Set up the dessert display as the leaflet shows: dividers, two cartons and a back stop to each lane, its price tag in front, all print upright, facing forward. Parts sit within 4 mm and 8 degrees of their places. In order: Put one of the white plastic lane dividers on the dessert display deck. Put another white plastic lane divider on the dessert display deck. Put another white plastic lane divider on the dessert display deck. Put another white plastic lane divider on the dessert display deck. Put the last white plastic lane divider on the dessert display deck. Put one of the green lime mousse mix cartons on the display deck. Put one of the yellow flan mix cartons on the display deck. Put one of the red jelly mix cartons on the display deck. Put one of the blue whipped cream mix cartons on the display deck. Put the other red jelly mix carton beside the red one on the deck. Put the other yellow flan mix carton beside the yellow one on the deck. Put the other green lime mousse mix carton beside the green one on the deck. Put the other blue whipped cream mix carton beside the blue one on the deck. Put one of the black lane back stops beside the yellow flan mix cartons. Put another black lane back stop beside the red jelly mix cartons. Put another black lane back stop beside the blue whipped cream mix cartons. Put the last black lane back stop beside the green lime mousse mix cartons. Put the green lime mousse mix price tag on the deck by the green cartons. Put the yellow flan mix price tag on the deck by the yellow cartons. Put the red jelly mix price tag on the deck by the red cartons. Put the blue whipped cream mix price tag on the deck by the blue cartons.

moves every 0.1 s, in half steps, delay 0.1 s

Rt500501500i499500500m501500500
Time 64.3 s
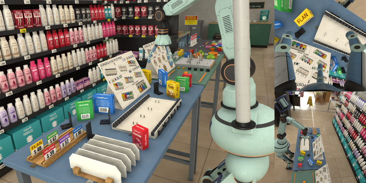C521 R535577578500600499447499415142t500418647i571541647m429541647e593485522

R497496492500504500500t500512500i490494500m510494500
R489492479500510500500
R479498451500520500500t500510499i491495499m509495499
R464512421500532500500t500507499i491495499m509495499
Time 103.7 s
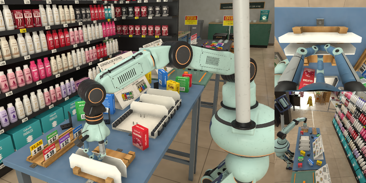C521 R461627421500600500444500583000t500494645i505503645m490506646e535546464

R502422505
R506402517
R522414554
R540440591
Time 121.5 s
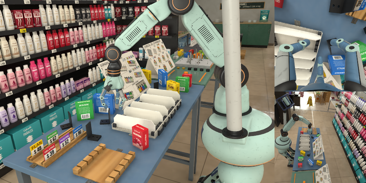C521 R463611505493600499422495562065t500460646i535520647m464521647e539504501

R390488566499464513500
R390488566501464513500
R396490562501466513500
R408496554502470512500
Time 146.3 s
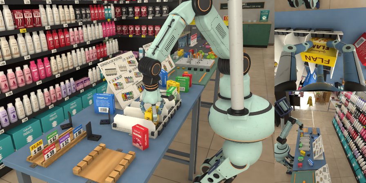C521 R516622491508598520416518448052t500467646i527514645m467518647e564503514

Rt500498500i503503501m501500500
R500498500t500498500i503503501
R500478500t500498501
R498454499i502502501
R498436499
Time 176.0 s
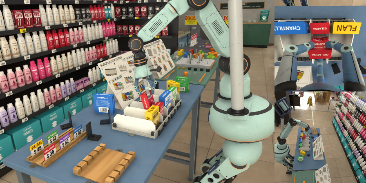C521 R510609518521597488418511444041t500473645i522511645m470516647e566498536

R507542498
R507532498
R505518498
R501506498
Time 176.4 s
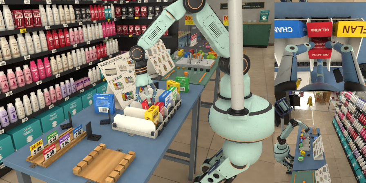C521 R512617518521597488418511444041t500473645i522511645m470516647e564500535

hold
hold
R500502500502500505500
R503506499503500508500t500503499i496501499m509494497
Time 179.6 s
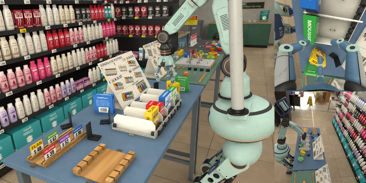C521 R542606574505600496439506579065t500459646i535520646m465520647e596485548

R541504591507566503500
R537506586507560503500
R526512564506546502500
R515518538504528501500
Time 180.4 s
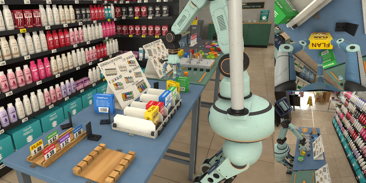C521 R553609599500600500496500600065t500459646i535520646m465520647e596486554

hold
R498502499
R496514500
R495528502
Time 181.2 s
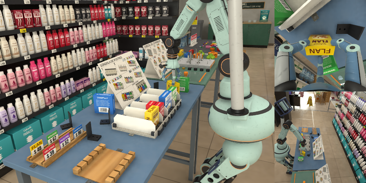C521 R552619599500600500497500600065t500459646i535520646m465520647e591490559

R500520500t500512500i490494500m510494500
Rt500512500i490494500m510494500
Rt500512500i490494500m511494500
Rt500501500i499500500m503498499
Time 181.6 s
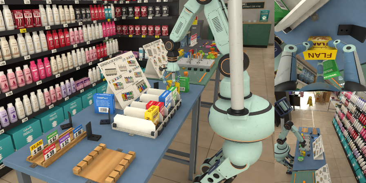C521 R552621599500600500497500600046t500470647i526514647m471517648e590490561

R500500500t500503498i497500498m508495496
Rt500504497i495499497m511493495
Rt500506497i493499497
R500496500m511492496
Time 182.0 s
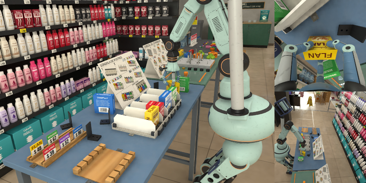C521 R552621599500600500497500600044t500471646i526513645m472517647e589490561

R500474500m510492496
R500448500
R500414500i494501499
R498388495498496499500
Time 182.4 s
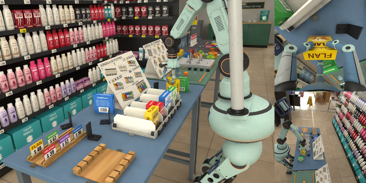C521 R552610599499600500496500600044t500472646i525513645m472516647e596487555

R487386473499482497500
R470398445497468497500
R454428415496450494500
R444460396496438494500t500504499i494502499
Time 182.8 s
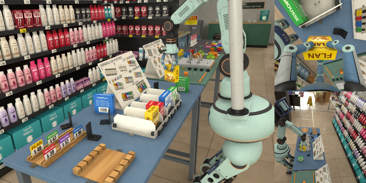C521 R548591591501600499479501598044t500472645i525514645m471516647e604483546

R439482386493432495500
R439494382493428495500
R437500381491428496500i495497498m511494496
R437500381491428496500
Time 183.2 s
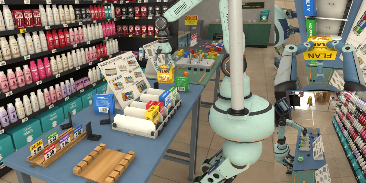C521 R534587564506600498429506571044t500472646i524514645m471516647e603483543

R437498381491428496500
R438498379488428497500
R438500379486430497500
R437500381488430497500i494501499
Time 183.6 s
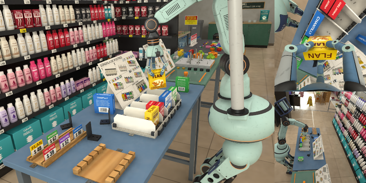C521 R522586542510599496406511531043t500472646i525512645m472517646e595485542

R437500381487430499500
R440500380486430499500t500505499m509493497
R443504383486432499500
R442512389486434499500
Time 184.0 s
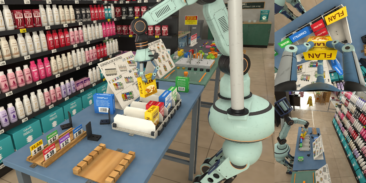C521 R507586514515599494405512473043t500472646i524512645m472517647e576492534

R452528408487446499500
R466544433489460500500
R482552463493478502500
R494552487t500504498i494501498m510492496
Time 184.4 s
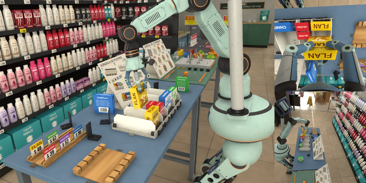C521 R499594499517598492417510444043t500472646i524512645m471517647e565500527

R501532498
hold
hold
Ri496498499m511494497
R502502501
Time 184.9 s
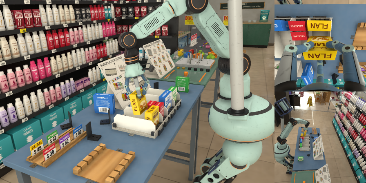C521 R499598499517598491417509444043t500472645i523513645m471516647e564501527

R507508498499500497500
R512518496498498495500
R512536496i494501499
R507552498
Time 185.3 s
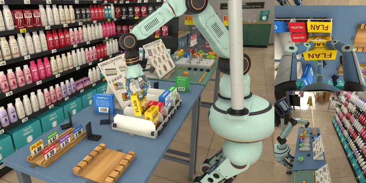C521 R501601498519598490418510443042t500472645i524511645m472517647e563502527

R505554498
R505550498
R505542498
R507534498
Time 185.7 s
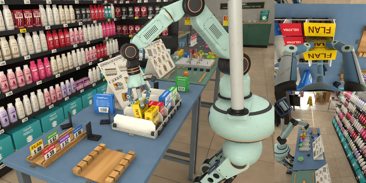C521 R502613498519598491418511444042t500473645i524512645m471517647e559505526

R505518498
hold
R500500500
Ri494501498m510492496
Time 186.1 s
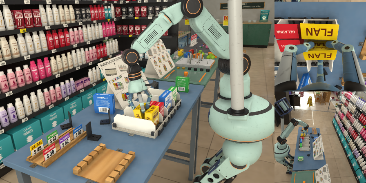C521 R503616497519598490418511444042t500473645i524512645m471517647e558505525

hold
R499504502497502501500
R499508502497504503500t500503499i496501499m508495497
Rt500501500i499500500m503498499
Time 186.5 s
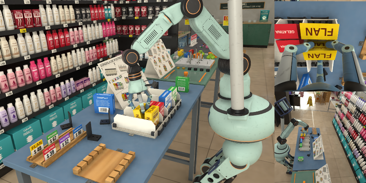C521 R503617498518598489417509445042t500473645i523512645m470516647e558505526

Rt500499500i501500500m499501500
Rt500496500i503501500m498502500
Rt500495500i504502500m497502500
hold
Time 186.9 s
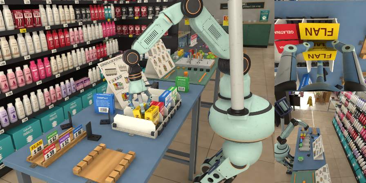C521 R503617498518598489417509445048t500469645i526513645m468518647e558505526

Rm499500500
Ri501501500m501499500
hold
R500490500
R503478499
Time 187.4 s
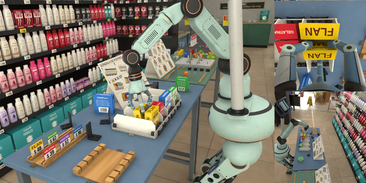C521 R503617498518598489417509445051t500467645i528514645m468518647e558505526

R508474497
R511474494
R511468494
R512464498t500495501i505503501m496503500
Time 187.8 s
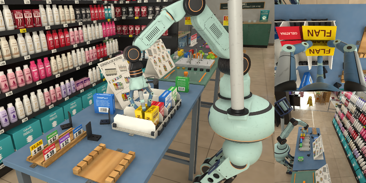C521 R504611497517598489417508445051t500467645i528514645m468518647e562502526

R515462517499494502500t500494501i506505501
R523464539499486502500t500494501i506505501m497502500
R538476573501474503500t500496500m499501500
R551490600503466503500t500498500i502502501
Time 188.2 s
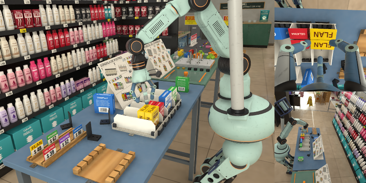C521 R508604500517598489420507441062t500462646i533518646m465520647e568498529

R559498611503462503500
R561502612504460501500
R561502614504460501500
R559502613504460501500
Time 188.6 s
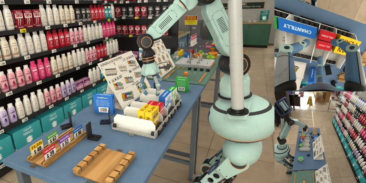C521 R520603523516599495438506421065t500460646i535520647m465520647e579491537

R561502614504460500500
R562502615504460500500
R561502614504460500500
R559504613507460498500
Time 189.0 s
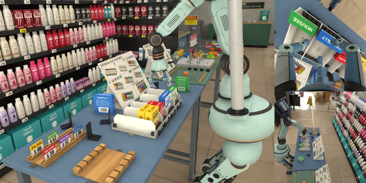C521 R534604548515599501464506407065t500460646i535520647m465520647e590486543

R561504614507460498500
R561502614505460498500
R561502612506462496500
R562502615506460496500
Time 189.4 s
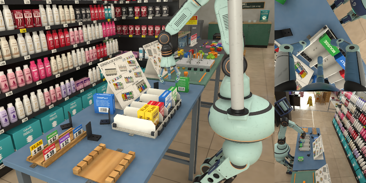C521 R547605572514599507493508401065t500460646i535520647m465520647e598484545

R560504616506460496500
R558504615507460494500
R560504616507460494500
R561502614507462494500
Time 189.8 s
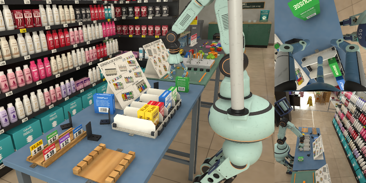C521 R562605599513598515526511404065t500460646i535520647m465520647e601484549

R557504606507464494500
R551508595507468494500
R535514570507476494500
R522518543504486495500
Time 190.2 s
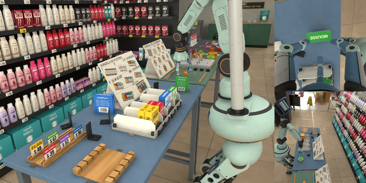C521 R574607621512597521549512414065t500460646i535520647m465520647e600486556

R510514519503494497500
R504506506503498499500
hold
hold
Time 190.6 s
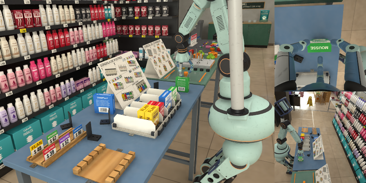C521 R576609624512597523553513416065t500460646i535520647m465520647e599487558

R496516500500498500500
R495532502500496500500
R495542502500496500500
R498544499
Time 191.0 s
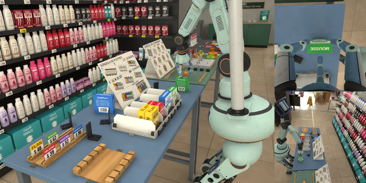C521 R575612625512597523554513417065t500460646i535520647m465520647e597488560

R500542500
R500536500t500505500i495497500m505497500
R500522500t500511500i490494500m511494500
Rt500511500i489494500m511494500
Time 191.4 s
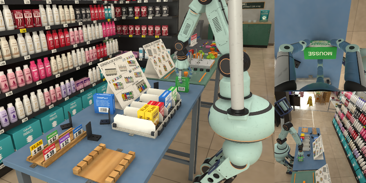C521 R575621625512597523555513417063t500461646i534520647m466520647e593491566

Rt500512500i489494500
Rt500501499i498499499m504498498
Rt500502498i495498497m509495496
R498500499t500504497i493497496m513492495
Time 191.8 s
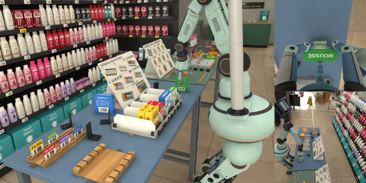C521 R575622625512597523555513417047t500470646i526513647m470518648e593491567

R493484495499504502500i493498497m512493496
R485468488499512502500t500506499i492499498m513492496
R465458469497530503500t500505499
R442454449494546504500
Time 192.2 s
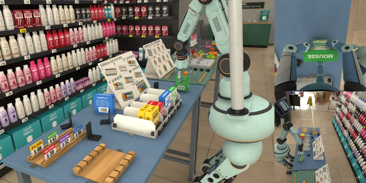C521 R573618623512597522549513414043t500472645i524511645m471517647e594489562

R427454439495556502500i493501498
R422454435495562502500
R420456430495566502500
R420454430496566500500
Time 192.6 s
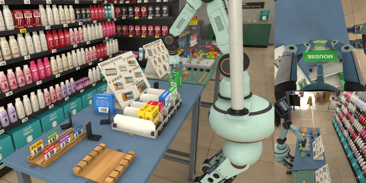C521 R557608609517598512508511401042t500473645i523511645m470517647e592488557

R423454427494566498500
R427454424495566496500i493502499
R433456420498566495500
R441456415498566493500
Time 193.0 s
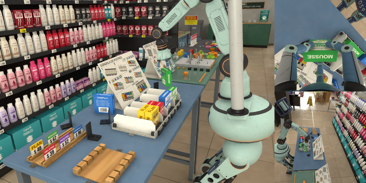C521 R541598593523597500461509408043t500473645i523512645m470517647e588489554

R457458406499564491500
R474466402500560489500
R489494414499548491500
R497526437498534493500
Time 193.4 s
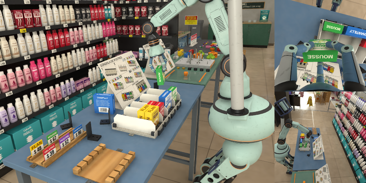C521 R533590573527596490426514434042t500473645i523512645m470517647e586489550

R500544468498518495500
R500544489498506499500
R501528498
R500508500
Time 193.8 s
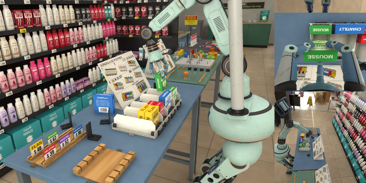C521 R533599566528595486419516443042t500473645i523512645m470517647e582491551

hold
Rt500502499i493503498
R500502500
R505508498496500494500t500503499i494497498
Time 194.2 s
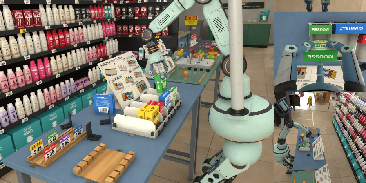C521 R533599566528595486419516443043t500473645i523513645m470517647e582491551

R508518497491502490500
R506538496492502493500
R505554498
R505556498t500504499i494501498
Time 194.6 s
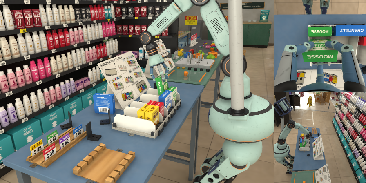C521 R534603566532593481419517443042t500473645i523510645m470517647e578493553

R505550498
R506544496
R508536497
R503520497
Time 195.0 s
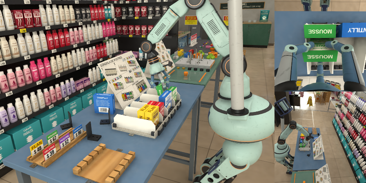C521 R535616565533593481419517443042t500473645i523510645m471517647e572497555

hold
R500500500
Ri493502499m512492496
hold
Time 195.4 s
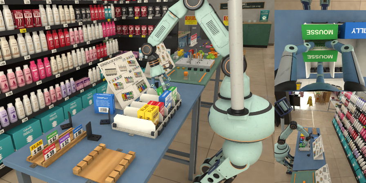C521 R536618565533593481419517443042t500473645i523510645m471517647e572498555

R500504500504500501500
R500508500t500503499i495501499m509494497
R500506500504500500500t500501500i499500500m503498499
Rt500499500i501500500m499501500
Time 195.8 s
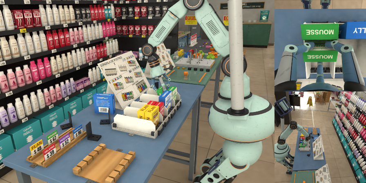C521 R536619565532593484419518444042t500473645i523511645m470517647e572498555

R500500500500500500500t500496500i503502500m498502500
Rt500495500i504503500m497502500
hold
Rm499500500
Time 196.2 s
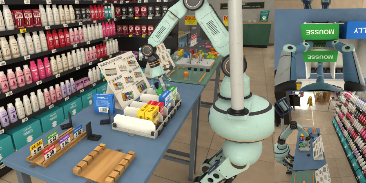C521 R536619565532593484419518444049t500469645i526513645m467519647e572498555

Rm501499500
R500498500
R500488500
R503478499
R508474497
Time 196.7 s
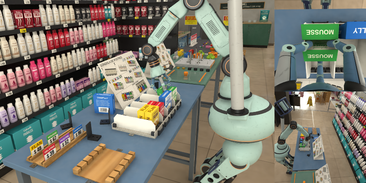C521 R536617565532593484419518444051t500468645i527513645m467518647e573496555

R510472495
R510470495
R509468495500498500500t500494501i506504501m496502500
R500460496499496502500t500493501i507505501m497502500
